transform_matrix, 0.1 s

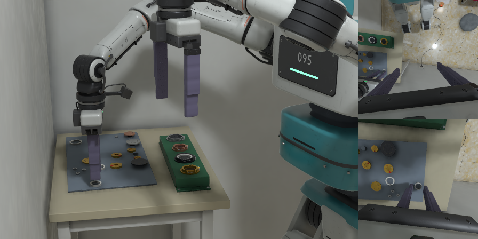R 526 -313 842, 0 0 -100, 33 94 0, 36. L 440 -16 1088, 0 0 -100, 0 100 0, 128. Base. Camera 902 1015 1414, -39 -87 -31, -91 42 -1
right matrix: -0.944 0.330 -0.004 0.526 0.330 0.944 0.001 -0.313 0.004 -0.001 -1.000 0.842; gripper: 0.036
left matrix: -1.000 -0.002 0.000 0.440 -0.002 1.000 -0.001 -0.016 0.000 -0.001 -1.000 1.088; gripper: 0.128
base: 0.000 0.000 0.000

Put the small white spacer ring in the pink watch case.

right matrix: -0.944 0.330 -0.004 0.525 0.330 0.944 0.001 -0.314 0.004 -0.001 -1.000 0.838
